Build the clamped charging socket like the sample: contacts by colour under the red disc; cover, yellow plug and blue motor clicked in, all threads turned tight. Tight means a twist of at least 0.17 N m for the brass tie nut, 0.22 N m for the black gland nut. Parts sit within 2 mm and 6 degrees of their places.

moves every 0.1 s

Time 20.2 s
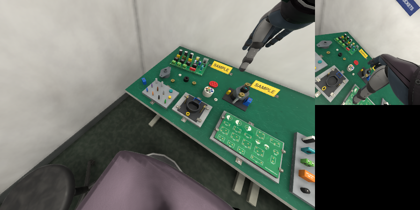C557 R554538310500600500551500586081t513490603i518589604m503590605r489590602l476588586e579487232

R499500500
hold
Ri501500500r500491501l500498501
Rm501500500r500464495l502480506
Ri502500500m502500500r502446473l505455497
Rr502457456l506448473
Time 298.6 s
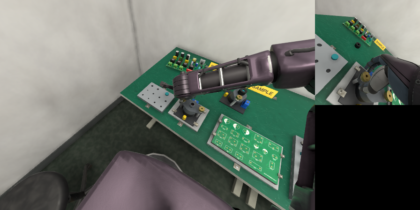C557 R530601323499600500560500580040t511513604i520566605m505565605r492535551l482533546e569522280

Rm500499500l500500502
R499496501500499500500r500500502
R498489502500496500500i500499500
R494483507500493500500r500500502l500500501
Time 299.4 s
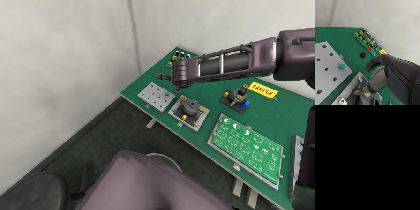C557 R523594332500600500542500591037t512515604i520564605m505564605r492534555l482533549e566520280

R472506532500482500500e492530515
R476516528500483500500e497542515
R484527520501484500500e503547511
R490533512501488500500e505547507
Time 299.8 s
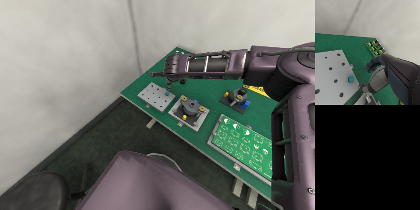C557 R514599343500600499519501598037t512515604i520564605m505564605r492533555l483533550e564534285

R496531504501494500500e504540504
R498525500e504533501
R499518499e503524500
R500512499e501517499
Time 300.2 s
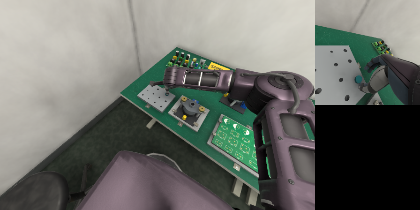C557 R513610345501600500514500599037t512515604i520564605m505564605r492533555l483533550e565548286

Re502506499
hold
hold
hold
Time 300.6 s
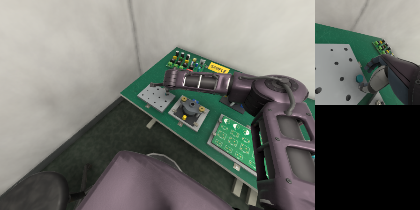C557 R513612345500600500514500599037t512515604i520564605m505564605r492533555l483533550e566550286

R498507500e501511499
R498513500500499500500e502521498
R498515499e501523498
R499511499500500500500e502517497
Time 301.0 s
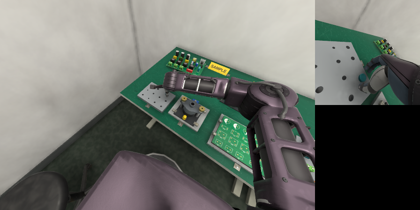C557 R513615345500600500513500599037t512515604i520564605m505564605r492533555l483533550e566556286

R499507499
hold
hold
Rt501505500i500495500m500495500
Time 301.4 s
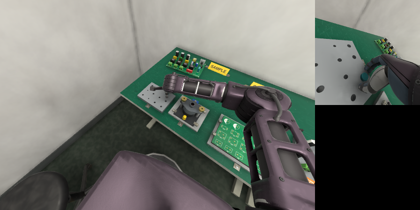C557 R512617345500600500513500599036t512515604i520563605m505564605r492533555l483533550e566559286

hold
Ri500495500m500495500
Rt500504500i500495500m500495500
Rt500504500i500495500m500495500
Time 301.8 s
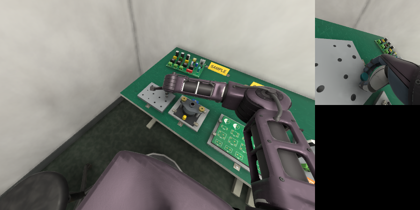C557 R512617345500600500513500599026t512519604i520557605m505557605r492533555l483533550e566558286

Rt500504500i500495500m500495500
Rt500505500i500495500m500495500
Rt500505500i500495500m500495500
Rt500505500i500495500m500499500
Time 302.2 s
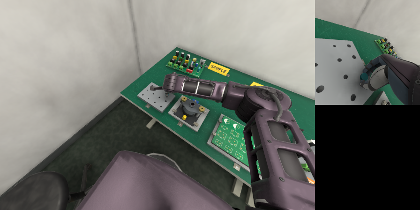C557 R512617345500600500513500599018t512522605i520552606m505552606r492533555l483533550e566558286

Rt500503500i500500499m500501500
Rt501505499i500498499m500497499l500500499
Rt501509497i499495498m500494497r500500498l500500498
R499500500t502512496i499493498m500493497
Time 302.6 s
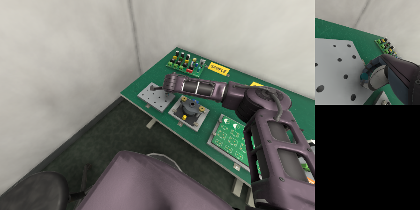C557 R512617345500600500513500599016t512523604i520552605m505552605r492533554l482533549e566558286

R499492500r500500497l500500498e502500499
R499481500t501512497l501500498e502494500
R500469499i499493498r500500498e503478501
R500460499r500500498l500500498e503463502
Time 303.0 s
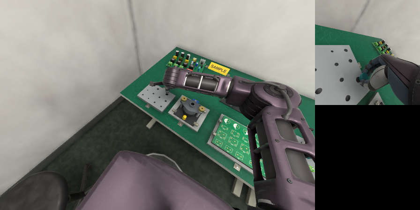C557 R513608345500600500513500599015t512524604i520551605m505552605r492533552l483533547e567554286

R503454496e504451498
R508453491r500500498l500500498e508449493
R518466479e520460485
R527478470r500501498l500501498e530466477
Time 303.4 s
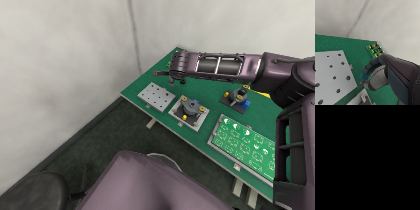C557 R518592339500600501513499599015t512524604i521551605m505552605r492533550l482533545e571536283

R534490464e535476473
R535497462e536487471
R534501463e537495469
R532502466t502512497r499501499l500501499e532498470
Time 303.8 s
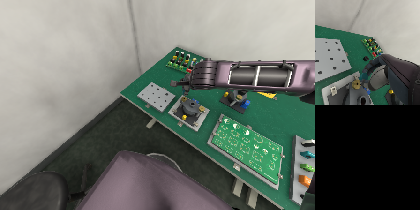C557 R532590325500600501513499599015t512524604i521551605m505552605r492534548l482534544e585529271

R526504472
R519506478
R512509486
R506509492
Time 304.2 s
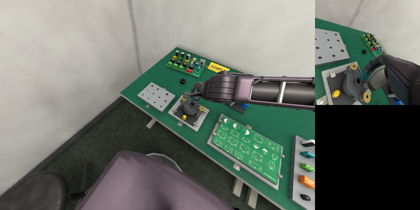C557 R539593317500600500513500599015t513524604i521551605m505552605r491535548l482535543e594531263

R501506497r500501499
hold
hold
R499500500
Rt502515496i498492498m499494498
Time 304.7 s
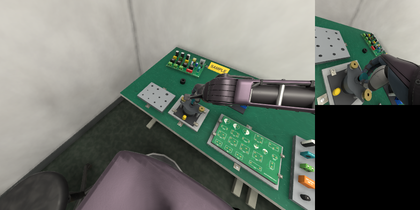C557 R540594316500600500513500599015t513524604i521551605m505552605r491536547l482535543e595532262

R499501501t503523492i497488496m499490496r500500501
R499501502t503525490i497486495m499488495
R499503501t503526490i497485494m500487495r500501500
R499504500
